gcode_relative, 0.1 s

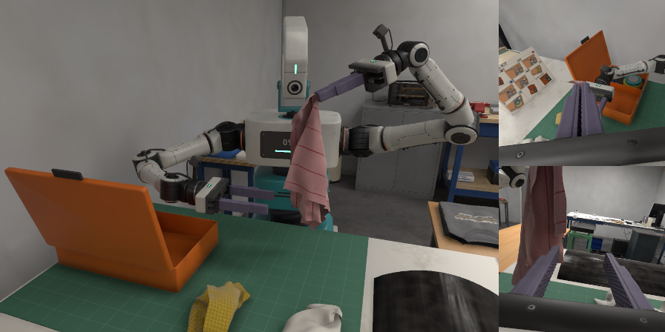R 504 -26 231, 6 100 -4, 100 -6 0, 70. L 418 95 486, 42 -84 -34, -89 -45 1, 2. Base. Camera 1317 96 629, -92 -19 -34, -19 98 -1

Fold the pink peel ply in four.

T2 G91 G1 X0.0 Y0.0 Z0.0 A0.0 B0.0 C0.0 S5.3
